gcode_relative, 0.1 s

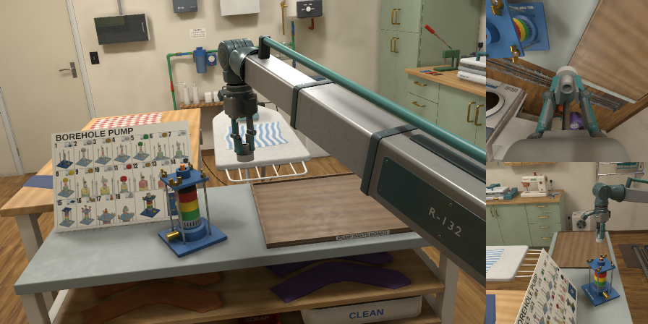R 802 291 251, 0 0 -100, 46 -89 0, 22. Camera -205 356 581, 94 -5 -35, -9 -99 -8

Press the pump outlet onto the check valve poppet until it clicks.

G91 G1 X1.1 Y24.2 Z3.2 A0.0 B0.0 C0.0 S16.0
